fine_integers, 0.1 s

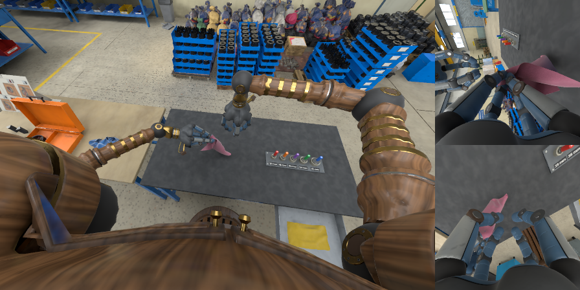R 580 -12 1113, -1 -1 -100, -99 -14 1, 32, tips 0 -26 179, 27 0 179, 0 26 179, -25 0 179. L 544 119 1033, 15 -93 -33, -70 13 -70, 0, tips 0 6 182, 13 0 184, -3 -11 184, -14 -3 182. Base. Camera 104 12 1743, 50 7 -86, 15 -99 0
58039,-1250,111312,23647,-20524,2,3197,0,-2560,17888,2656,-20,17896,19,2596,17859,-2550,-24,17876,54421,11917,103283,10133,-20956,15775,0,0,576,18178,1255,7,18362,-260,-1113,18401,-1422,-346,18203,0,0,0

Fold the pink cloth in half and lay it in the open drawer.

58026,-1228,111320,23648,-20524,3,3284,0,-2552,17922,2648,-25,17876,9,2586,17858,-2626,-14,17863,54416,11919,103298,10127,-20956,15771,0,0,-1513,17082,-1850,15,16397,-42,2016,16545,1417,-28,16471,7,7,1
